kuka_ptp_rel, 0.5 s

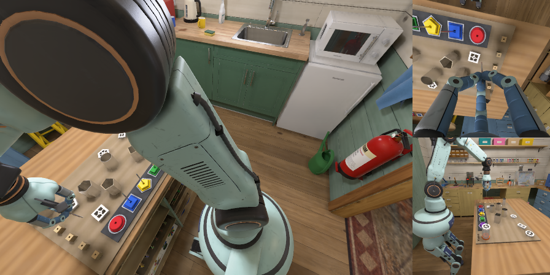R joints -26 12 104 -4 57 -42, 404 192 205, 1 0 -100, 35 94 0, 0, tips 0 -5 146, 8 5 147, -8 5 147. Torso joints 285. Base. Camera 1 141 669, 24 -57 -78, -92 -39 0

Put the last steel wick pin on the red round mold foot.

PTP_REL {A1 -0.24, A2 -3.56, A3 15.75, A4 -0.79, A5 -12.14, A6 1.45}
GRIP(0.5)
